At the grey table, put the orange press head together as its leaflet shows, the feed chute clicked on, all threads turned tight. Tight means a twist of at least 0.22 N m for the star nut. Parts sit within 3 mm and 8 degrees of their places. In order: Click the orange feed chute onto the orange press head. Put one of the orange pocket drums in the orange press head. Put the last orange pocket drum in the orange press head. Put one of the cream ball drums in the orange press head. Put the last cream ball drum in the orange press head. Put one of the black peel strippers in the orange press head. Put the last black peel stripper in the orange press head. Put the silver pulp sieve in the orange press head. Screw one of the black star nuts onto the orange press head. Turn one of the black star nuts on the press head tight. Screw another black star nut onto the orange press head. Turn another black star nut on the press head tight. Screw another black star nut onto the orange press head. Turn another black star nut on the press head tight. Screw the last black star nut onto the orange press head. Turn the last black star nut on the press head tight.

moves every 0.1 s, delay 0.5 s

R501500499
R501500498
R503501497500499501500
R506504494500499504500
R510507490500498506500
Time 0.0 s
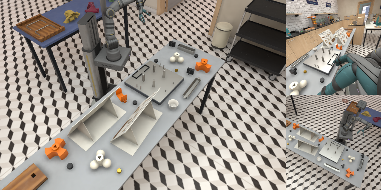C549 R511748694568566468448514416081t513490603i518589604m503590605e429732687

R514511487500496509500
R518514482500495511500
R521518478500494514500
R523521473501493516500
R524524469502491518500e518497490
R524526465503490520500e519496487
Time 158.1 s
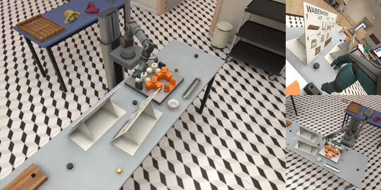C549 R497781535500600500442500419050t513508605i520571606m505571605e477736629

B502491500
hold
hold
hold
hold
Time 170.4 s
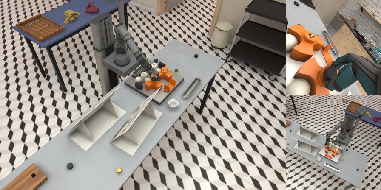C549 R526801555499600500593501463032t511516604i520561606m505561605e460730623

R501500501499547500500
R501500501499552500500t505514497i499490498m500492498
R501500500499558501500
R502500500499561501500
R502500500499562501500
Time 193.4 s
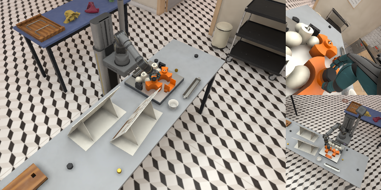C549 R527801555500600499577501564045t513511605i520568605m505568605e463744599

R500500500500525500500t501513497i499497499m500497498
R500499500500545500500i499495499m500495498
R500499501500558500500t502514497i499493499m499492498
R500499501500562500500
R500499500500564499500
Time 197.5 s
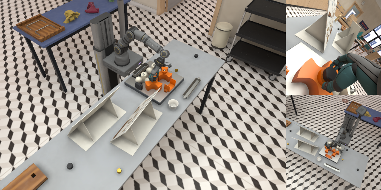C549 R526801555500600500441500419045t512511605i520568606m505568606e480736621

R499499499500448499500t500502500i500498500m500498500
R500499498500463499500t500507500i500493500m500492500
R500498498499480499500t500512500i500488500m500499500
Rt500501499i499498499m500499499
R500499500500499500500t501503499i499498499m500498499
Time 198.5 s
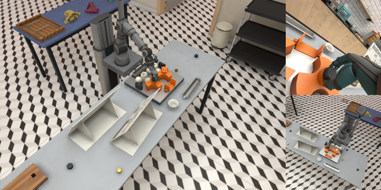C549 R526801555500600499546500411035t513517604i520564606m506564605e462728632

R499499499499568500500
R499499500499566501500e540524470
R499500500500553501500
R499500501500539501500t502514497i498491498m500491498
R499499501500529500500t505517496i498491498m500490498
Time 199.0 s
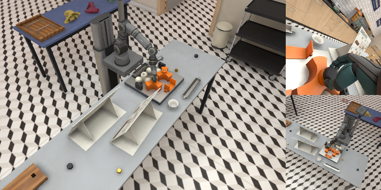C549 R527801555501600501473501404032t513519604i521563605m505563605e470730628

R500499500500526500500t506517496i498490498
R500499500500526500500t507517496
R500499500500524500500t509517496
R500499500500517500500
hold
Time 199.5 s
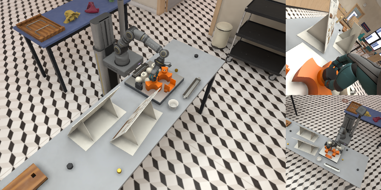C549 R526801555500600500420500440030t509518604i521561605m505561605e483739618

Rt512517496i497490498
hold
hold
R500500499500507500500t513517495m499492497
R500500499500512500500
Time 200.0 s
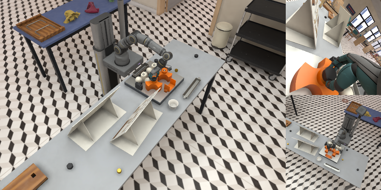C549 R526801555500600499406500466030t507519604i522561605m506561605e489745614

R500500499500517500500t514517495
R500499499501517500500
R499499499501513500500t515517496
Ri496489497
hold
hold
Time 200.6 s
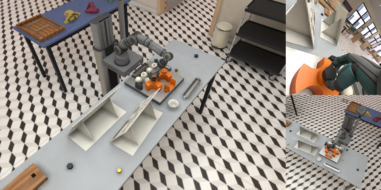C549 R526801555500600499403499476030t508519603i522561605m506561605e490747613

Rt508509499i498494499m500496499
Rt500501500i501500500m500501500
R500499499t500499500i501501500
Rt501499500i501502500m500502500
Rt502498500i500502500m500502500
Rt501498500i500503500m500503500
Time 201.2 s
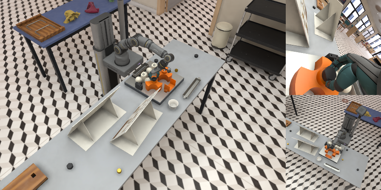C549 R526801555500600500401500486031t507518604i521562605m506561605e492749611

Rt503492500i499507500m500507500
Rt505492500i499506500m500505500
Rt505494501
Rt503498501i499501500
hold
Rm500501500
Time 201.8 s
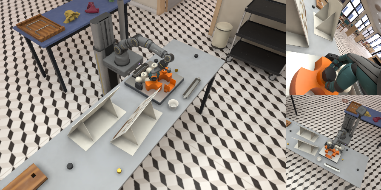C549 R526801555500600500401500487043t508512604i522568605m506567605e492750611

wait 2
R499494500498500498500
R499485501494500495500t501500500
R501478507491497493500t501499500i500501500m500501501
R505475518491492493500
R509480529494486495500m500501500
R513487538497481498500
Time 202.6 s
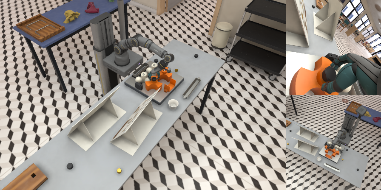C549 R526801555500600500401500487049t512509605i520570605m506570605e492749611

R515494542500478500500
R516497545501477501500
R516498545501477502500
R516498545501477502500
R516498545502477502500
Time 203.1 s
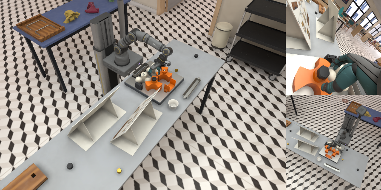C549 R529793562509599490403507476050t513508605i520571605m506571605e484738621

R516498544502477502500
R514498544501478502500
R512498544501478502500
R509498544501477502500
R506497542501477502500
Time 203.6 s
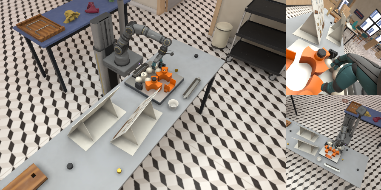C549 R536791582510599494417505444050t513508605i520571605m506571605e479732631

R503498542500477502500
R501498541500477502500
R498498541500477502500
R496498540500477502500
R494498541500478502500
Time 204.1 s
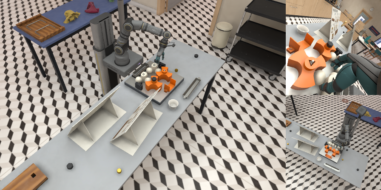C549 R541790603508600499444503417050t513508605i520571605m506571605e473729638

R493498540500478502500
R493498540500477502500
R493498540500477502500
R493502540500477502500
R493508540500478502500
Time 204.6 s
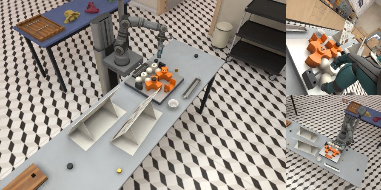C549 R540790622505600500476501403050t513508605i520571605m506571605e465727643

R494521535500480502500
R495536527500484502500
R497548517500490501500
R498553508500495501500
R499550503
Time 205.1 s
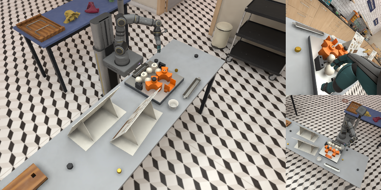C549 R537790638502600501508500400050t513508605i520571605m506571605e456726647

R499542500
R500530499
R500516499
hold
hold
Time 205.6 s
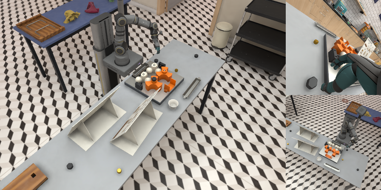C549 R535807648500600500526500403050t513508605i520571605m506571605e461727647

hold
R500509499500499499500
R500520499500498499500
R500527499
R500528498
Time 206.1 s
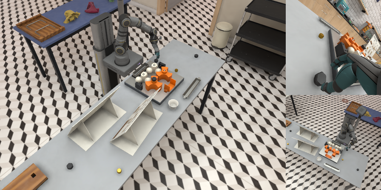C549 R535817648500600500526500403050t513508605i520571605m506571605e466727646

R500524498
R500520499
R500513499
hold
hold
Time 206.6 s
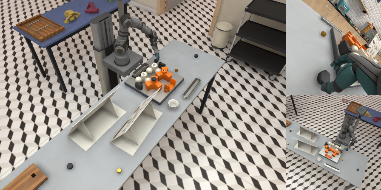C549 R535827648500600500528500404050t513508605i520571605m506571605e471728646

Rt500502500i500497500m500497500
Rt500508500i500492500m500492500
Rt500511500i500488500m500488500
Rt500511500i500488500m500488500
Rt500511500i500488500m500488500
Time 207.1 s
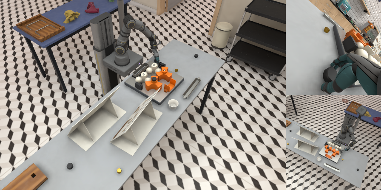C549 R535831648501600500528500404050t513508605i520570605m506571605e475730645

Rt500503499i499500499m500499499
Rt501510498i499499499m499499498
Rt501516496i498497498m499497497
Rt501514497m499495498
Ri499493499m500492499
Rt501509499m500493499
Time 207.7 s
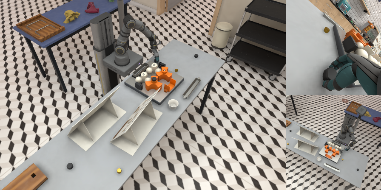C549 R535831648501600500528500404033t513514606i521559606m506560606e475730645

hold
Rt500510498
Ri500495499
R500497499
R500487499
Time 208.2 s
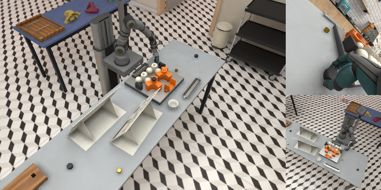C549 R535831648501600500528500404032t513517604i520561605m505562606e475730645

R500473499
R499458499
R499449499
R500451500
R500462500t501513498i499494499m500494498
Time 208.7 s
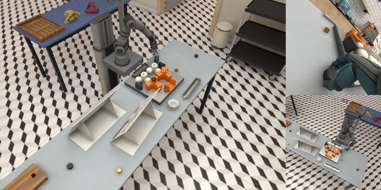C549 R535830648501600500528500404032t512516605i521560605m505561606e474729645

R500478499t502515497m500493497
R500490499t501511498i499495499m500495498
hold
hold
hold
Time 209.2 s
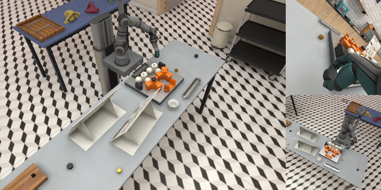C549 R535812648501600500528500404032t512516605i521560605m505561606e461727647

hold
R500500498500499500500
R499501496500497500500
R499501492500494501500
R499501489500490501500
R499500487500486500500
R499499486500483500500e477501507
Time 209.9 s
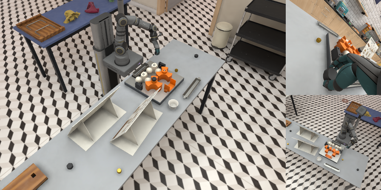C549 R535808648501600500528500404032t513516605i520560606m505561605e459726647

R500498486500481500500e476502510
R501497485500479500500e477502512
R502495486500478500500e478503512
R503494486500478500500e480503513
R504494486500478500500t502512498m500494499e484504512
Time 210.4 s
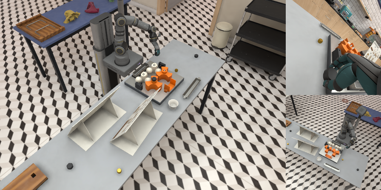C549 R535809645500600500541500409032t513516605i520560606m505561605e453726648

R504493485500478500500t502514497i499494498m500493498e488504510
R504493485500478500500t501512498i499494499e491503507
R504493485500479500500t501514498e494502504
R505493485499479500500t501515497i499493499e497501501
R505493485499479500500m500493498e500500498
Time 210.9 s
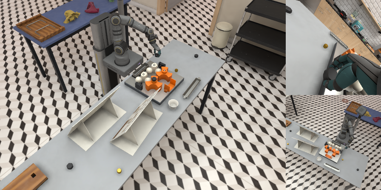C549 R536807639499600500567500426032t513516605i520560606m505561605e444728653

R505493485499479500500e502499496
R505494484500480500500e504498493
R505494483500480500500e506498491
R505494483500480500500e508498490
R505493482499479500500e511497491
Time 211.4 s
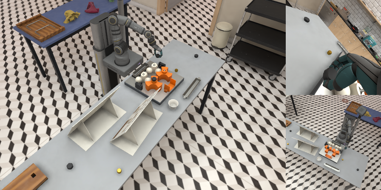C549 R538804633499600499588500452032t513516605i520560606m505561605e442728655

R506493480499478500500e515497490
R507492478499476500500e519497489
R508492474500473500500e524497485
R509490468500470499500e530498479
R510489461500465499500
